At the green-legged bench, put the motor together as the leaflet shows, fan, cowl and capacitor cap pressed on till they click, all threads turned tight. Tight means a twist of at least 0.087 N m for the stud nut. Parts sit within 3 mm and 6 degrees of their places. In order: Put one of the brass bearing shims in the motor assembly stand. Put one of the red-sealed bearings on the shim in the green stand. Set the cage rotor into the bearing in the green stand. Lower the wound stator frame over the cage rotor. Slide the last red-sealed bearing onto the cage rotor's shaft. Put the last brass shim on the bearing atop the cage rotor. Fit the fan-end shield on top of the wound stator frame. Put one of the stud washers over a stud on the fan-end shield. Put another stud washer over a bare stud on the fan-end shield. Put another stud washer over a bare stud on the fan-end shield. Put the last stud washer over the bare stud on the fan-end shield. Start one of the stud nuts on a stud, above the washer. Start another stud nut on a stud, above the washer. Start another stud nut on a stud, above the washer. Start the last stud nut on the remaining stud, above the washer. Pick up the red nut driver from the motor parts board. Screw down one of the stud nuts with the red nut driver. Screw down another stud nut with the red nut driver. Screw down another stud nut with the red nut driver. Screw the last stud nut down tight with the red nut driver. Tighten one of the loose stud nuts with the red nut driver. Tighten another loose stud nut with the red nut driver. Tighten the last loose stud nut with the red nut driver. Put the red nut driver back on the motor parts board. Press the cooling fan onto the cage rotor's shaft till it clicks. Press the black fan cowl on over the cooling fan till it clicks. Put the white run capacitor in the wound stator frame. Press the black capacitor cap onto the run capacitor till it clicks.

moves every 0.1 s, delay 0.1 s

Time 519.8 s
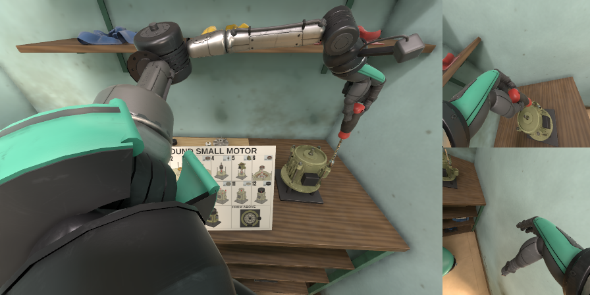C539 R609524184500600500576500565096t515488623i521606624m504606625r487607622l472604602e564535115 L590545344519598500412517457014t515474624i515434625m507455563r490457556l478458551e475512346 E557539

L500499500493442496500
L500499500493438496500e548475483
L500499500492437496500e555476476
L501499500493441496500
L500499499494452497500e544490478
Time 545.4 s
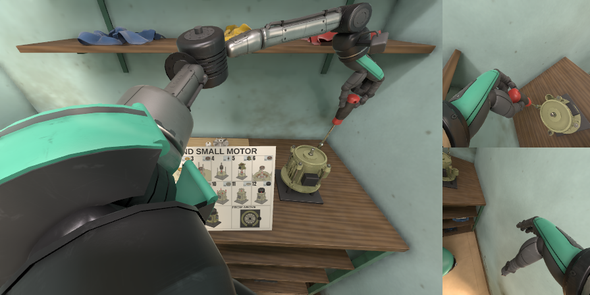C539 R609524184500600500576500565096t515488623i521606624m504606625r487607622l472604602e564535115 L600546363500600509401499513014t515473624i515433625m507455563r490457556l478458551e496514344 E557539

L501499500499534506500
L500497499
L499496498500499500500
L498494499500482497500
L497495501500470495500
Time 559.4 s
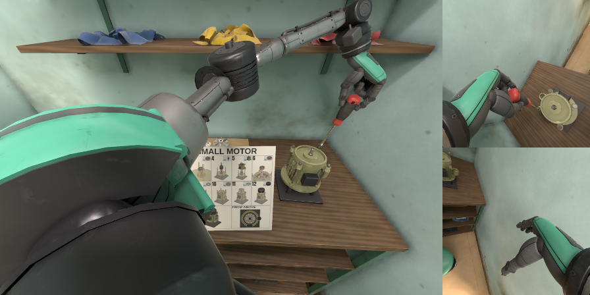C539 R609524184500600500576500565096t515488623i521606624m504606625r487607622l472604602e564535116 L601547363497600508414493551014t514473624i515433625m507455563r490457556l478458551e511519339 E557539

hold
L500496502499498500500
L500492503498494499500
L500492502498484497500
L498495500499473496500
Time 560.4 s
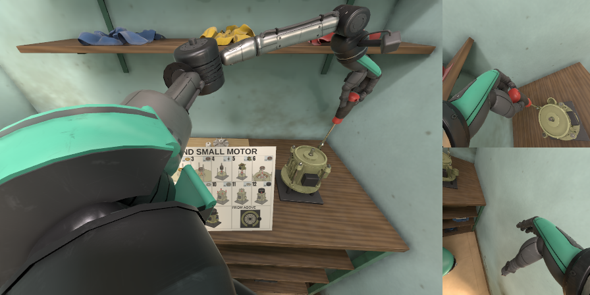C539 R609524184500600500576500565096t515488623i521606624m504606625r487607622l472604602e564535115 L600546364506600507404507474014t515473624i515433625m507455563r490457556l478458551e493519346 E557539

L501500498500447490500
L500500498500446490500
L500499499500444490500e533486486
L500499499500443490500
L501498499501443491500
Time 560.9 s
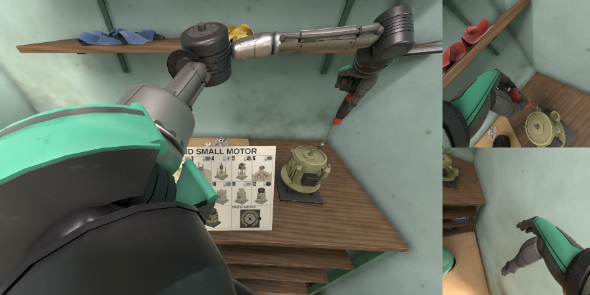C539 R609524184500600500576500565096t515488623i521606624m504606625r487607622l472604602e564535115 L600546363514598515466518408014t515473624i515433625m507455563r490457556l478458551e497513343 E557539

L501499498501449492500e549498474
L501499498500459494500
L499500499500473497500
L499500499500487499500
hold
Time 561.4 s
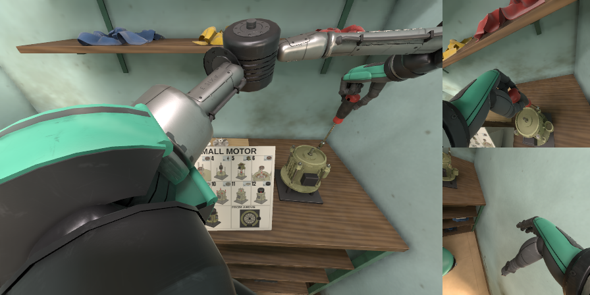C539 R609524184500600500576500565096t515488623i521606624m504606625r487607622l472604602e564535115 L600545363512596523533518408014t515473624i515433625m507455563r490457556l478458551e517511332 E557539

hold
hold
hold
L500501500499504502500
L500502500498508503500
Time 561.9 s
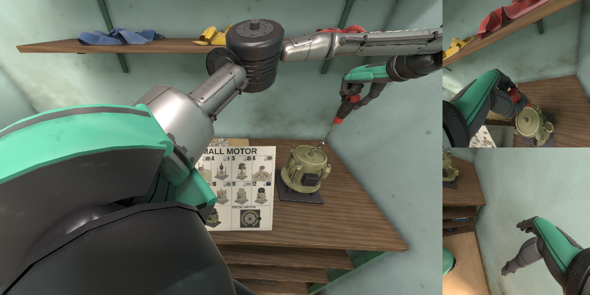C539 R609524184500600500576500565096t515488623i521606624m504606625r487607622l472604602e564535115 L600545363511596524536518409014t515473624i515433625m507455563r490457556l478458551e519512331 E557539

L499503501498511503500t503463484
L499503501499512503500e489498507
L499504502500513503500
L500505502500515503500
L500505502499519504500
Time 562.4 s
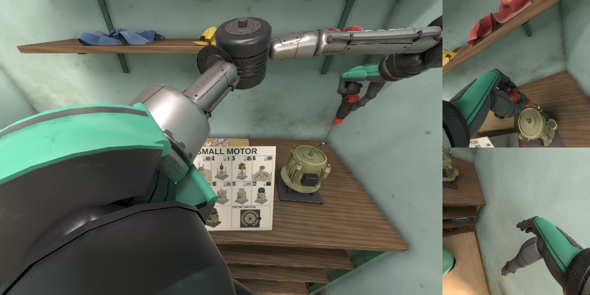C539 R609524184500600500576500565096t515488623i521606624m504606625r487607622l472604602e564535116 L600546363511597521516519403014t514473624i515433625m507455563r490457556l478458551e515511334 E557539

L500505502499525505500
L500506503499537507500e467502517
L500506503499548509500e460506519
L499506503499556511500e459510518
L500506503499559511500e466513514
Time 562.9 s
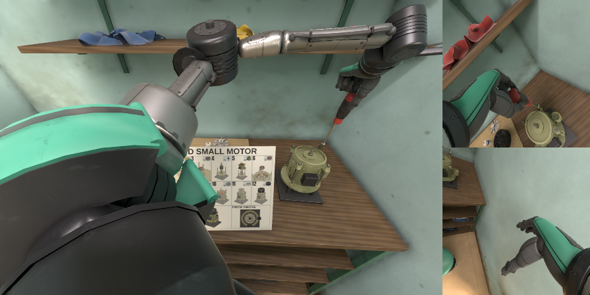C539 R609524184500600500576500565096t515488623i521606624m504606625r487607622l472604602e564535116 L600546363510598514456517412014t514473624i515433625m507455563r490457556l478458551e501512342 E557539

L500506503499557510500e477514510
L501506502499554509500e491514506
L502506502500552509500e504512502
L502506503500552510500
L501505503499551510500
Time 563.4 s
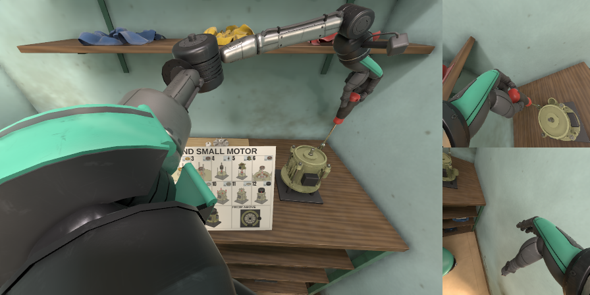C539 R609524184500600500576500565096t515488623i521606624m504606625r487607622l472604602e564535116 L600546363504600508403506478014t514473624i515433625m507455563r490457556l478458551e493517346 E557539

L501505503499549509500
L501504502499542508500
L501502501500525505500
L500499500500505502500
L499498501500483497500
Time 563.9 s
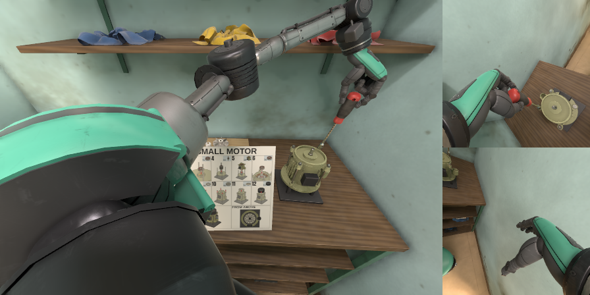C539 R609524184500600500576500565096t515488623i521606624m504606625r487607622l472604602e564535116 L600546364497600508413493549014t514473624i515433625m507455563r490457556l478458551e511519339 E557539

L498499501500467494500e459499518
L496499500500456492500
L497499498499451491500
L499499497500449490500
L500499497500449490500e485486500
